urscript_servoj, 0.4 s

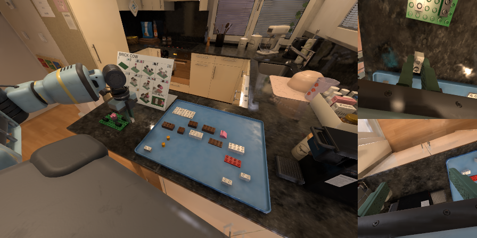R joints 4 118 45 135 128 -89 59, 289 -286 1168, 0 0 -100, 0 100 0, 110. L joints 100 82 -79 111 90 -92 -58, 401 455 996, 0 0 -100, 100 5 0, 14. Torso joints 463. Base. Head 30 43. Camera 149 41 1386, 64 36 -68, 49 -87 0
servoj([0.0732, 2.0552, 0.7820, 2.3505, 2.2298, -1.5500, 1.0272]) # right
rq_move(0) # right
servoj([1.7378, 1.4322, -1.3775, 1.9394, 1.5625, -1.6039, -1.0112]) # left
rq_move(222) # left
set_torso([0.463])
set_base([0.000, 0.000, 0.0000])
set_head([0.5177, 0.7499])

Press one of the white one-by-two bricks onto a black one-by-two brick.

servoj([1.7032, 1.4770, -1.3373, 1.6321, 1.5488, -1.6041, -1.3414]) # left
rq_move(238) # left
set_base([0.000, 0.000, 0.0001])
